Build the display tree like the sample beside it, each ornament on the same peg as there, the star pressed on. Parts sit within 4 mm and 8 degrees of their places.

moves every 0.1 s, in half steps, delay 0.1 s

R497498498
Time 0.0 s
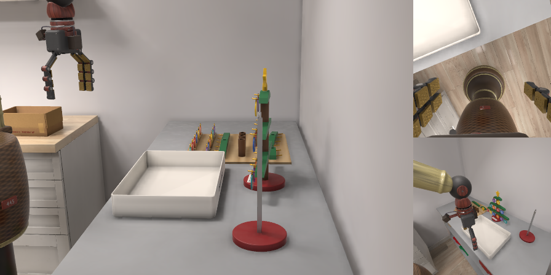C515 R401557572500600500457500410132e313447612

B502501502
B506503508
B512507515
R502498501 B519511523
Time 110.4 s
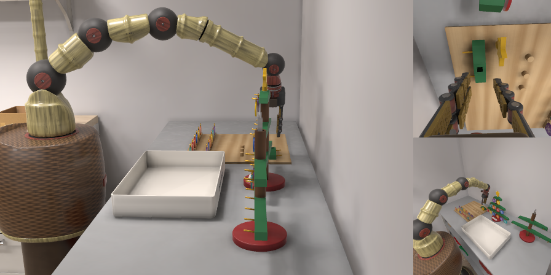C515 R559616688503595532401500510040e459511655

hold
hold
hold
hold
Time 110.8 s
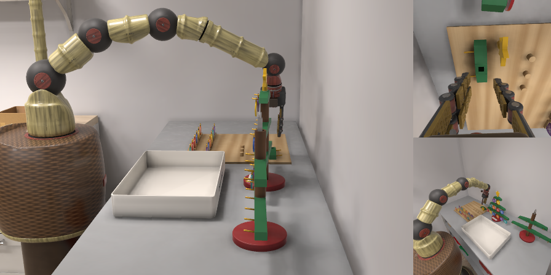C515 R560616688503595532401500510040e459511655

R498496496
R499496494
R499498494
hold
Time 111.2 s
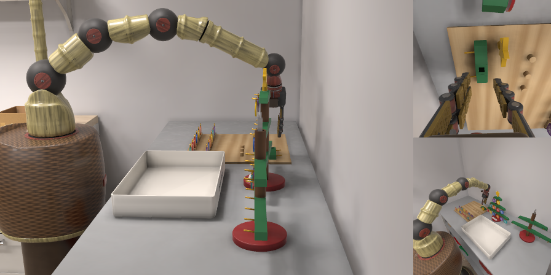C515 R560616688503595532401500510040e459512654

R498496496
hold
R497496498
R496504502
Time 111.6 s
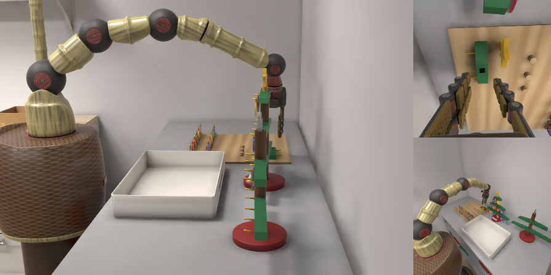C515 R560617688503595532401500510040e459512654

R498516506
R498534511
R498546513
R498552513
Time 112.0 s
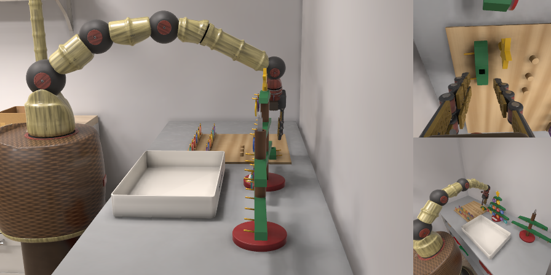C515 R560621689503595532401500510040e460514655

R499548512
R499540509
R497528508
R497518505
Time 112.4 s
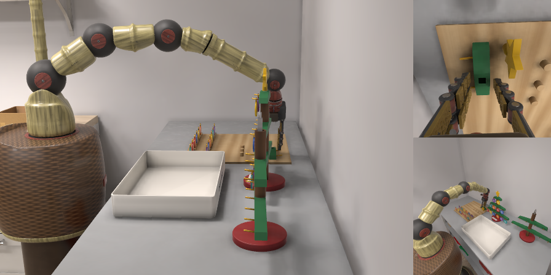C515 R561632692503595532401500510040e462521657

R497510501
hold
R497498498
R497496498501500498480
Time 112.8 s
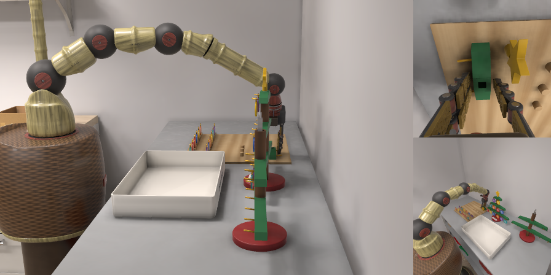C515 R561635693503595532401500510040e463524657

hold
hold
hold
hold
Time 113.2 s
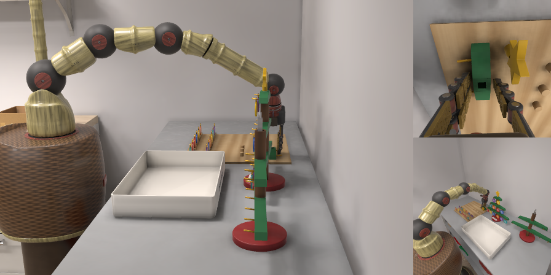C515 R560635693504595532401501510040e463523657

hold
hold
hold
hold
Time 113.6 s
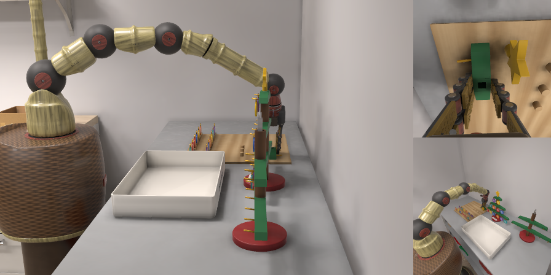C515 R560635693504595532401501510028e463523657

R497496498500500500492
hold
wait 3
R497486498
R497474498
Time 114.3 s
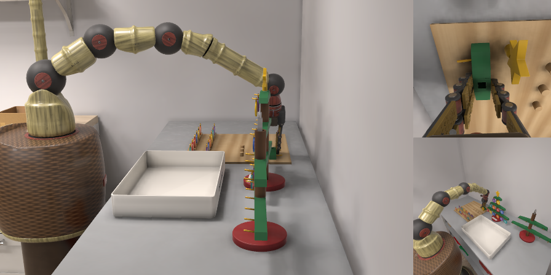C515 R560635693504595532401500510027e463523657

R498456499
R498442499
R497422498
R495406497
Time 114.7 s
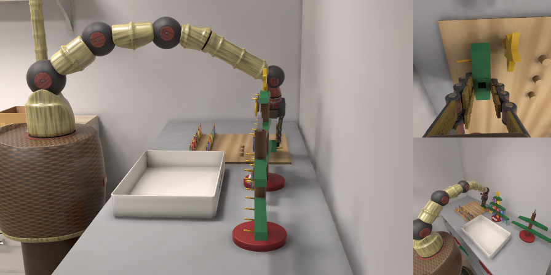C515 R561626693504595532401501510027e461519657

R491394492500496500500
R483390486498490499500
R470394473497482498500
R459404461494472498500
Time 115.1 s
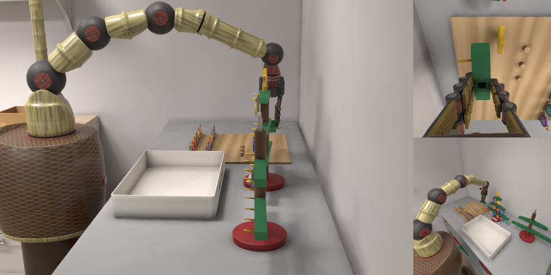C515 R558605691504595532400502506027e457506656

R450424452492466497500
R445442449493464496500
R443456448493464496500
R445462446491462496500
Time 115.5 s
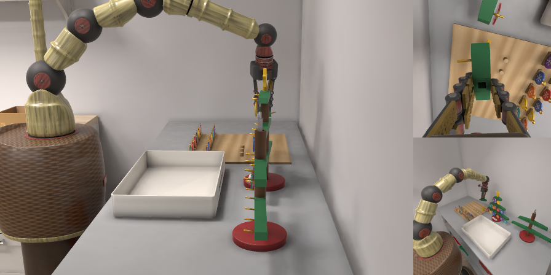C515 R548590681500596528402506482027e448492653

R446466447491462496500
R445468449492462494500
R443468448492462494500
R443466448491462496500
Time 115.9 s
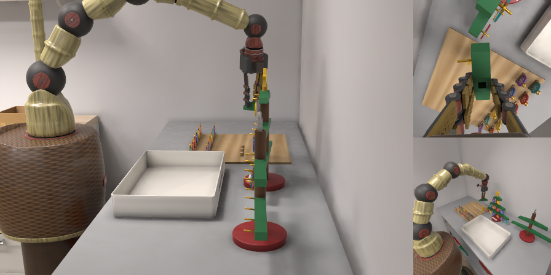C515 R537584671498598522411508456027e440482649

R445464446491462496500
R446466447491462496500
R446466447493464496500
R446466447493464496500
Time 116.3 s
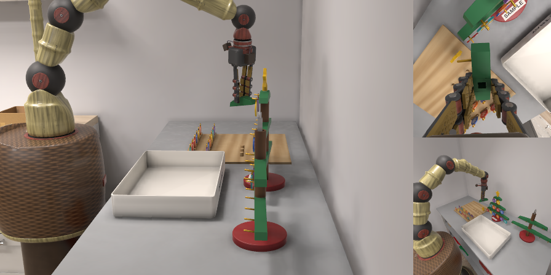C515 R526576660497599515426508433027e430473646

R449466447493462496500
R453466447491462496500
R459468446491462496500
R462470446492462497500
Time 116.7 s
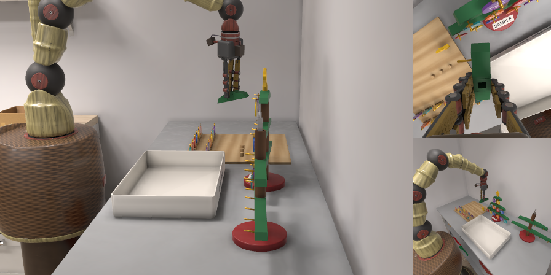C515 R516570650498600509447507416027e419465643

R466472446493464500500
R470472444493464500500
R475474445493462500500
R477472444493462500500
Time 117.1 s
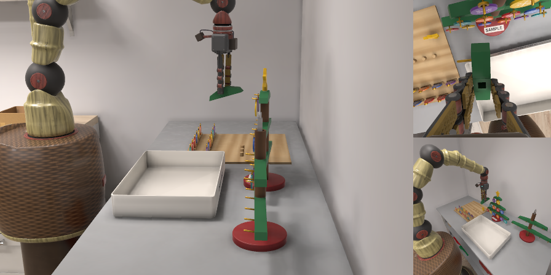C515 R510565638498600504472503404027e412461641

R482474445494464501500
R486476445494464501500
R492476444493462503500
R494476443493462503500
